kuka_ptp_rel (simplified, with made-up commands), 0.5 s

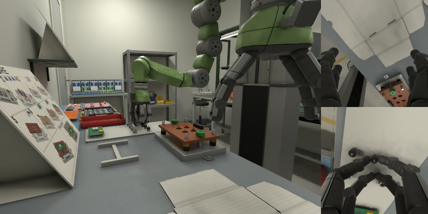R joints -2 -10 22 94 135 129 27, 445 -177 32, 7 2 -100, -34 94 0, 12, tips 19 -14 147, 18 14 146, -18 7 147, -18 -6 147. L joints 32 -24 78 62 114 155 -132, 404 398 174, 0 0 -100, 83 -56 0, 126, tips 18 74 147, 18 -74 147, -18 -74 147, -18 74 147. Torso joints 765. Base. Camera 661 585 228, -38 -91 -16, -92 39 -1

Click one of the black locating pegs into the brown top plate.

R: PTP_REL {A1 -0.32, A2 -0.81, A3 2.12, A4 0.89, A5 -2.43, A6 3.69, A7 -2.06}
R: GRIP(0.0)
R: SET_thumb({thumb_x 0.0, thumb_y 14.9, thumb_z -7.4})
R: SET_index({index_x 0.0, index_y -21.3, index_z -11.2})
R: SET_middle({middle_x 0.0, middle_y -20.9, middle_z -13.7})
R: SET_ring({ring_x 0.0, ring_y 20.3, ring_z -12.3})
